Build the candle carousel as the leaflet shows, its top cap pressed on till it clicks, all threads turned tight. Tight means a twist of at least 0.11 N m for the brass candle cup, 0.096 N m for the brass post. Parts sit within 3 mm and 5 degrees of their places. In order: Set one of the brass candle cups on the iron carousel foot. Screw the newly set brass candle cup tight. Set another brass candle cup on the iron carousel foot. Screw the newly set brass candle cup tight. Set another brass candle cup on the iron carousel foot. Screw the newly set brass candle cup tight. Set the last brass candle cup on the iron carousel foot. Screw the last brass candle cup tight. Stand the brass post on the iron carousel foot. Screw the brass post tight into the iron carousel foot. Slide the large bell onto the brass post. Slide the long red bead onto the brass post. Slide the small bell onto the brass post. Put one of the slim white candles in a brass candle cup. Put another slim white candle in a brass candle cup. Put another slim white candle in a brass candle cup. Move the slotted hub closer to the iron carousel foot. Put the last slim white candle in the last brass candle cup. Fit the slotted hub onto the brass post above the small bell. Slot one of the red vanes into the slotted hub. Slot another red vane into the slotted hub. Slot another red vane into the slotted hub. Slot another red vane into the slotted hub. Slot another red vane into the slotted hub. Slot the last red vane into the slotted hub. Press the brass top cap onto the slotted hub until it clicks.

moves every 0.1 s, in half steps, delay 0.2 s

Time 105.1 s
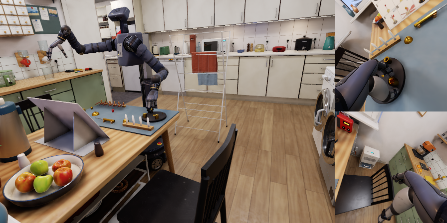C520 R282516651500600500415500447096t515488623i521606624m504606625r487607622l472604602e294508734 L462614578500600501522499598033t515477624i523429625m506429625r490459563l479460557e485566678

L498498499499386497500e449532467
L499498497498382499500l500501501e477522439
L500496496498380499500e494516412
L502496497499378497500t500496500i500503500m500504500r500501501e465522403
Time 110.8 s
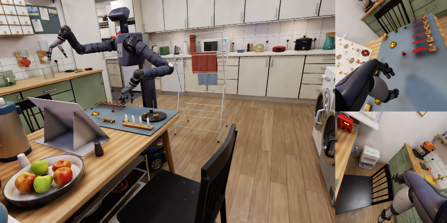C520 R282516651500600500415500447096t515488623i521606624m504606625r487607622l472604602e294508734 L417600591501600500600499509036t515479625i523428626m506428625r490459566l479461559e497554647

L396496527500478500500e437554481
L395498529499478502500
L395498529499478502500
L395500529500478500500
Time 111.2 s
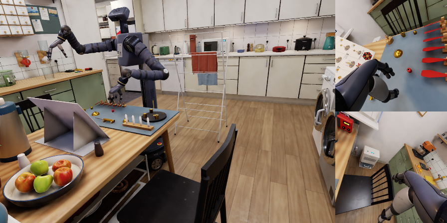C520 R282516650500600500415500447096t515488623i521606624m504606625r487607622l472604602e294508734 L395599597501600500597499524036t515479625i523428626m506428625r490459566l479461560e486564642

L396502527500478500500
L396504527499480502500
L396504527499480502500e390544517
L395504529500478500500
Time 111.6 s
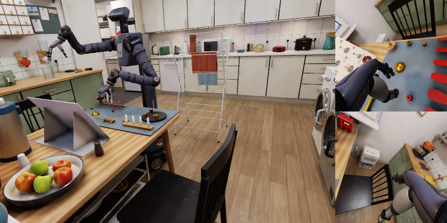C520 R282516650500600500415500447096t515488623i521606624m504606625r487607622l472604602e294508734 L373599603501600500592500539036t515479625i523428626m506428625r490459566l479461560e467576640

L395504529500478500500
L395506529500480500500e401514505
L398506528499480502500e417500477
L403510526499478502500e428490458
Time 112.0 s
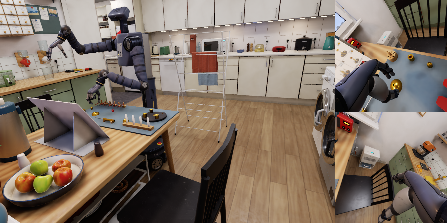C520 R282516651500600500415500447096t515488623i521606624m504606625r487607622l472604602e294508734 L350600609500600500585500553036t515479625i523428626m506428625r490459566l479461560e443583644

L412512522500478500500e431484455
L428518519500482500500e441486470
L444522515499490502500e458488477
L465530510501496503500e481490480
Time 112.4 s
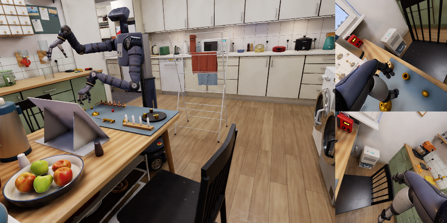C520 R282516650500600500415500447096t515488623i521606624m504606625r487607622l472604602e294508734 L330603615501600500576500565036t515479625i523428626m506428625r490459566l479461560e426582638

L484532505e495494488
L495522502
hold
hold
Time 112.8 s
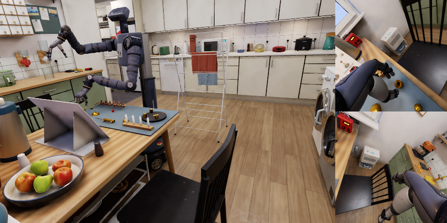C520 R282516650500600500415500447096t515488623i521606624m504606625r487607622l472604602e294508734 L323609617500600500573500568036t515479625i523428626m506428625r490459566l479461560e420580634

L501500503
L502514501
L502528501
L502534501
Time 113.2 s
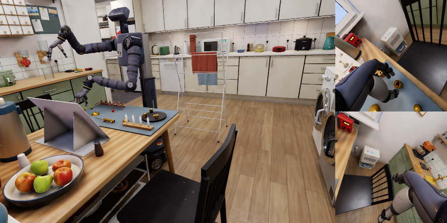C520 R282516651500600500415500447096t515488623i521606624m504606625r487607622l472604602e294508734 L323609617500600500574500568036t515479625i523428626m506428625r490459566l479461560e421580634

L501534503t500495500i500505500m500504500
L499524502t500494500i500506500m500505500
L500512500i500506500m500505500
Lt500495500i500506500m500505500
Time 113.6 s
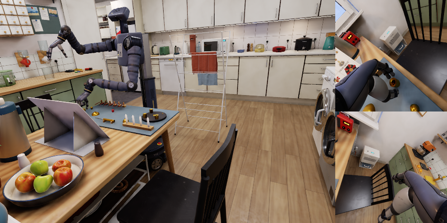C520 R282516650500600500415500447096t515488623i521606624m504606625r487607622l472604602e294508734 L324616617500600500574500568032t515476625i524430626m506430625r490459566l479461560e422581635

Lt500495500i500506500m500505500
L500500500t500495500i500507500m500505500
Lt500500499i500501499m500505500
Lt501496499i500504499m500501500
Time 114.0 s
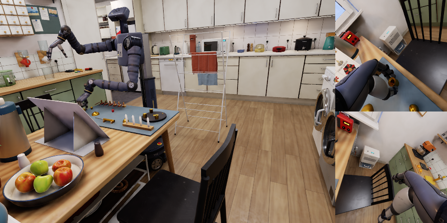C520 R282516651500600500415500447096t515488623i521606624m504606625r487607622l472604602e294508734 L324617617500600500574500568021t515472625i524436626m506436625r490459566l479461560e422581636

Lt501489497i499506498m500502498r500500499l500500499
Lt502483496i499509498m500504498r500500497l501500497
Lt502483495i498509497m500506497
Lr500500497l501499497
Lr500500497l501500497
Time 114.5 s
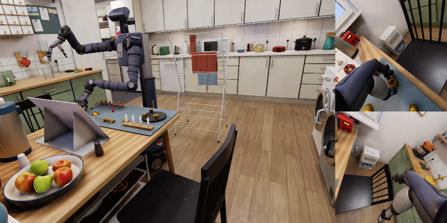C520 R282516651500600500415500447096t515488623i521606624m504606625r487607622l472604602e294508734 L324617617500600500574500568019t515471624i524437626m506437625r490459564l479461558e422581636

L501496498l500500498
L507476495r500500497l500500498
L520458488500496500500
L544456474500478500500r499499497l500499498
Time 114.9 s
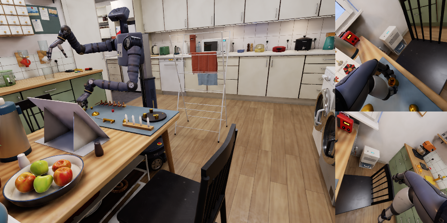C520 R282516651500600500415500447096t515488623i521606624m504606625r487607622l472604602e294508734 L324617617500600500574500568018t515470624i524437626m506437625r491459561l479461555e422581636

L568464460500460500500
L583474450500450500500
L590482445499448497500t501485496r500499498l500499499
L594486442499448497500e541502504
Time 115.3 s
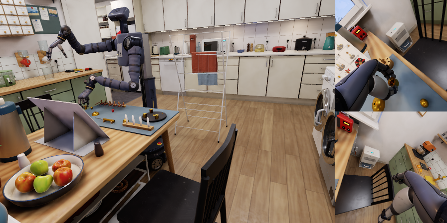C520 R282517651500600500415500447096t515488623i521606624m504606625r487607622l472604602e294508734 L332609612499600500563500578018t515470624i524437626m506437625r490459558l479460552e426581635

L596484443500448500500e540500502
L596484443500448500500
L596486443499448497500
L597488444499450497500
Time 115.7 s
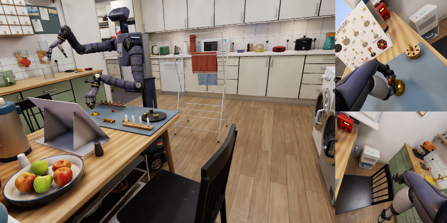C520 R282516650500600500415500447096t515488623i521606624m504606625r487607622l472604602e294508734 L351605600499600500530500596018t515470624i524437626m506437625r490458556l478459551e435582637

L598488447500450500500
L601488451500448500500
L600488455499446497500e523498504
L603490459499446497500e522498501
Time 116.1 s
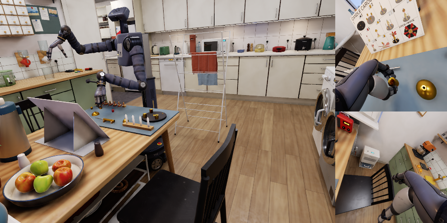C520 R282517651500600500415500447096t515488623i521606624m504606625r487607622l472604602e294508734 L372602588499600500493500600018t515470624i524437626m506437625r490458556l478459551e442582639

L605492462499448497500e522498505
L605492467500448500500e520500509
L607494472500446500500e518498508
L608494475501446498500e504504518
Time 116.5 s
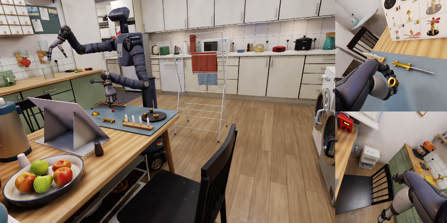C520 R282517650500600500415500447096t515488623i521606624m504606625r487607622l472604602e294508734 L393600578500600500456500590018t515470624i524437626m506437625r490458556l478459551e447582640

L608496478499448497500e477512533
L610498483499448497500e471512532
L610500488501448498500e486506517
L610502492501448498500e489502508
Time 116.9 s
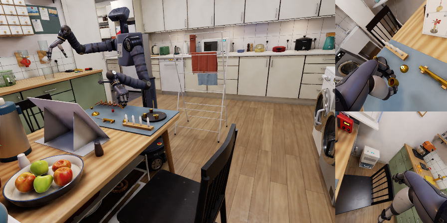C520 R282516650500600500415500447096t515488623i521606624m504606625r487607622l472604602e294508734 L416599572499600500425499566018t515470624i524437626m506437625r490458556l478459551e447583644

L612502496499448497500e483504506
L611502498499450497500e478504499
L611502498500450500500e481502489
L611502498500450500500e485498478
